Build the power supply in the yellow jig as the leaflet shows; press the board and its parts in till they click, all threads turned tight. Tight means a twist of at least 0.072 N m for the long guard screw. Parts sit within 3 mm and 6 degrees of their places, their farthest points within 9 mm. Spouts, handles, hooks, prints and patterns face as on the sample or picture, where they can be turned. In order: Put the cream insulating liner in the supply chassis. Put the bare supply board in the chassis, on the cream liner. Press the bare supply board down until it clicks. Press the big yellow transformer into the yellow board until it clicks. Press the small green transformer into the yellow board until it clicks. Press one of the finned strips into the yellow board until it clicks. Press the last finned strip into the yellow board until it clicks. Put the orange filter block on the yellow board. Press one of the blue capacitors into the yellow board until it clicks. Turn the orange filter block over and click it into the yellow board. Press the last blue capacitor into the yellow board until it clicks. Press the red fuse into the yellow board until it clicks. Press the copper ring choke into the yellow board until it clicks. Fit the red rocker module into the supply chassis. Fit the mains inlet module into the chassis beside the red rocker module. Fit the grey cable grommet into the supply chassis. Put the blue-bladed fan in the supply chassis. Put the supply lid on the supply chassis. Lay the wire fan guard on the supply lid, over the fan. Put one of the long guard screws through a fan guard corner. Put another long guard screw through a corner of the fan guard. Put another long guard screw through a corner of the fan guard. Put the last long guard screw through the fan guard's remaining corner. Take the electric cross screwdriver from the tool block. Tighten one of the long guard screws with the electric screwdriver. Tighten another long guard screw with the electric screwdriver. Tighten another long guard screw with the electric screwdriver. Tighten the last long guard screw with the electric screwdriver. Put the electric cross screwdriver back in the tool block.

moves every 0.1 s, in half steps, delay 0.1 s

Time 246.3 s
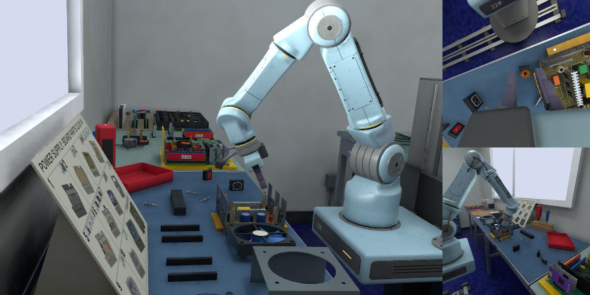C512 R531590535544590499499500400029e557482513

R500544500
R500556500
R502554499
R500542500
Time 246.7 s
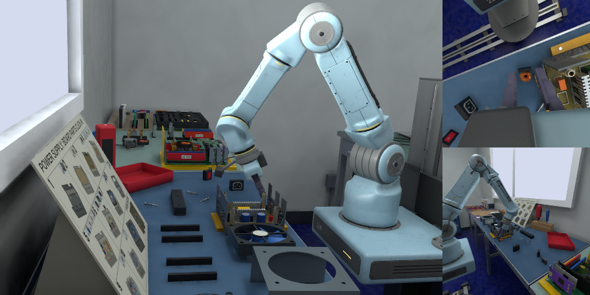C512 R531596535545590500499500400029e552486511

R500528500
R499514498
R500506496
hold
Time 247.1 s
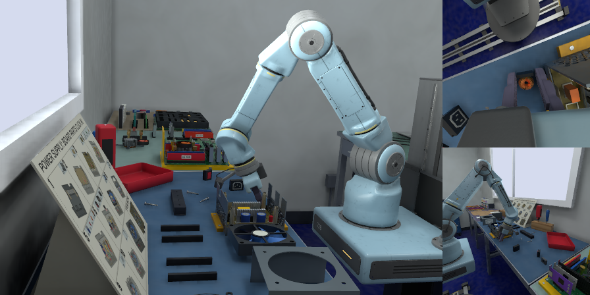C512 R532604535545590500499500400029e547490509

hold
R500498500500500500471
hold
R500500500
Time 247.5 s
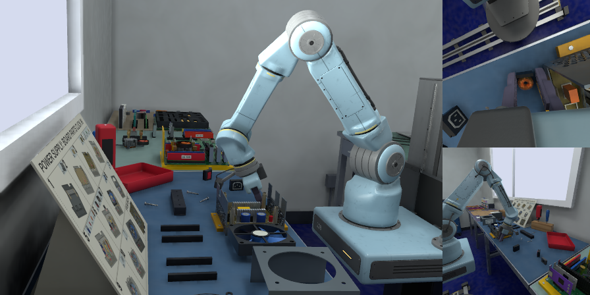C512 R532604534544590500499500400029e547490509

hold
hold
hold
hold
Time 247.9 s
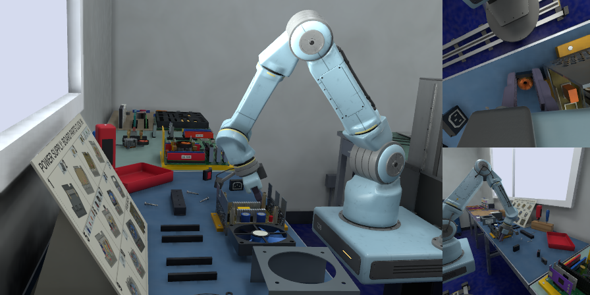C512 R532604534544590499499500400024e547490509

hold
R500474500
R498446501
R493426508500496500500
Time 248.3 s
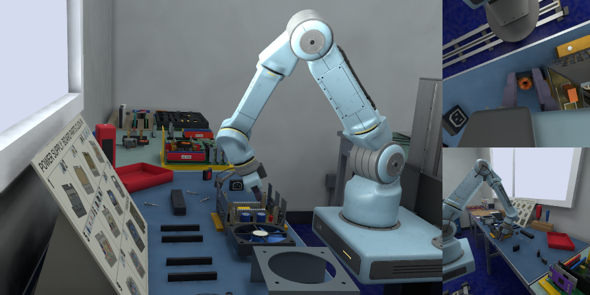C512 R531602534545590500499500400024e548489510

R485426516500492500500
R478460528500486500500
R470502535500482500500
R472522529502484499500
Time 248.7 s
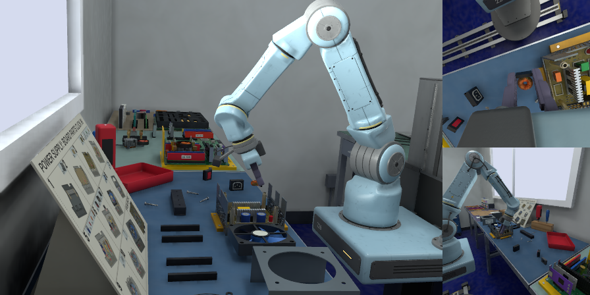C512 R529589538544590502505499400024e556483513

R484522521502490499500
R482530522500488500500
R476540527500486500500
R476540527500486500500
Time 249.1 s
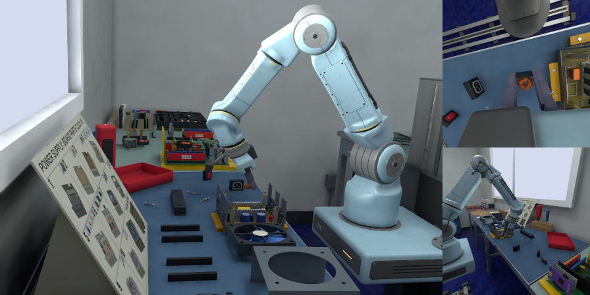C512 R524594544544590507516500401024e549488513

R479538526500486500500e463526511
R487532515
R496524506
R498514501
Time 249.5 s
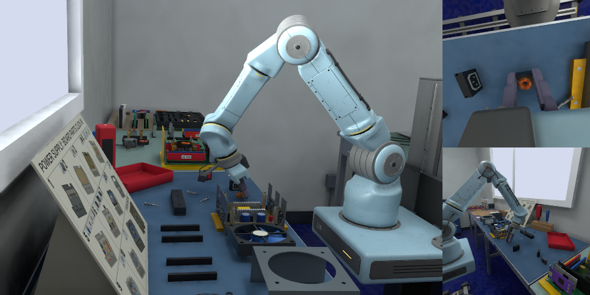C512 R520602549544589511524500403024e541493515

hold
hold
hold
R500500500500500500510
R500500500500500500506
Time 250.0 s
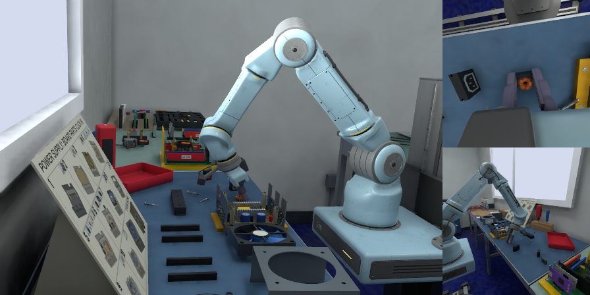C512 R520604549544589511524500403024e540494515

hold
hold
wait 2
R499500503
R497496504
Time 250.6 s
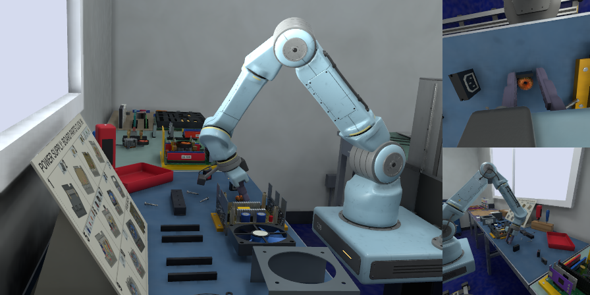C512 R520604549544589511524500403031e540494515

R497476504501500497500
R496454500502500495500
R492436497503500488500
R488428497506500479500
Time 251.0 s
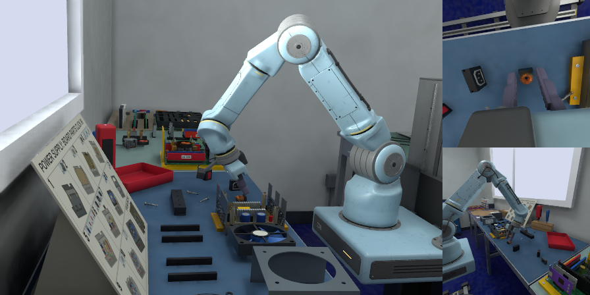C512 R519597549546588511524500403031e542493515

R488438497506500479500
R489456496506500484500
R495478498
hold
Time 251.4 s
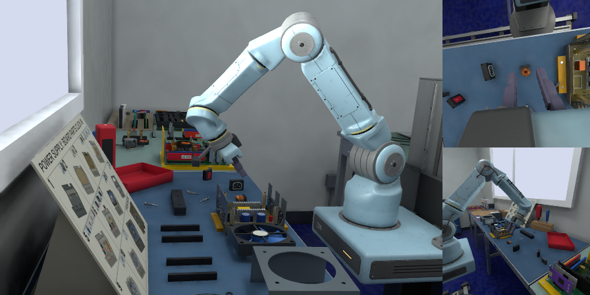C512 R516585549557581514524500403031e544491514

R500500500499500498500
hold
hold
hold
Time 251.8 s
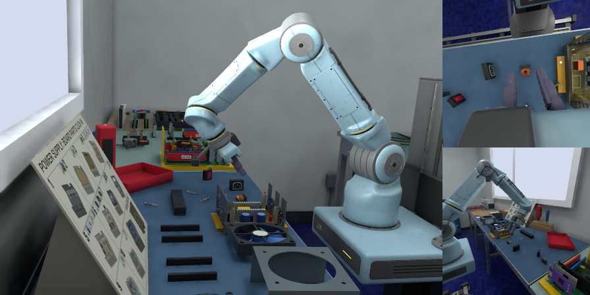C512 R516585549558581514525499403031e543492514

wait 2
R502512499500504500500
R503526501500506500500
R501542502
R500554500
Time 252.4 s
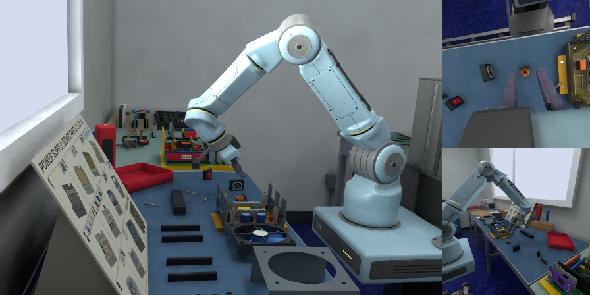C512 R516588549558581512522499402031e542493514

R499562498
R500558500
R500544500
R500530500
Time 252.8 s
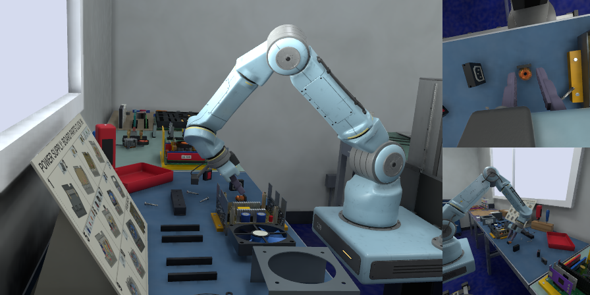C512 R516600549558580512522499402031e535500512

R501514497
R500504496
R500500496
hold
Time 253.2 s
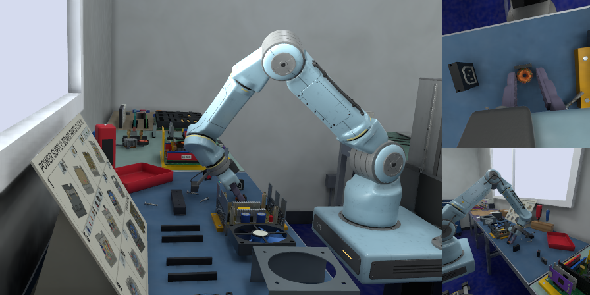C512 R516604548558581512522499402031e533502512

R502500499500500500469
hold
R500500500
hold
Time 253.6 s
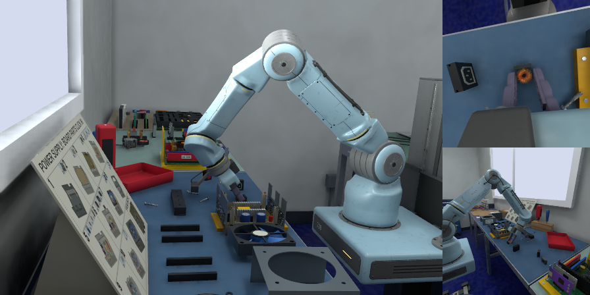C512 R517604548558581512522499402024e533502512

hold
hold
hold
hold
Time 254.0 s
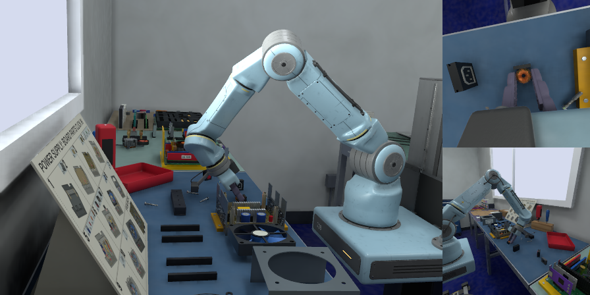C512 R517604548558581512522499402023e533502512

R500490500496494497500
R498480501491488495500
R497482499484482494500
R497490499480478492500
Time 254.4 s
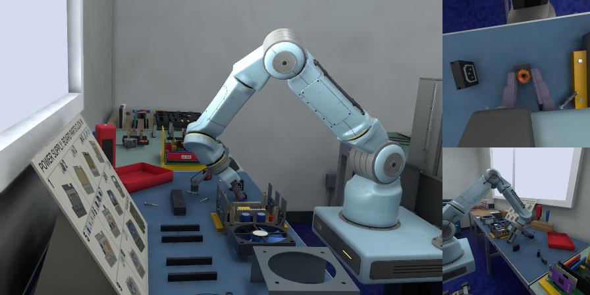C512 R516602548559580512526496404023e534501513

R497496499478476491500
R497498499475474490500e494496529
R498498501475474490500
R497498499476474492500
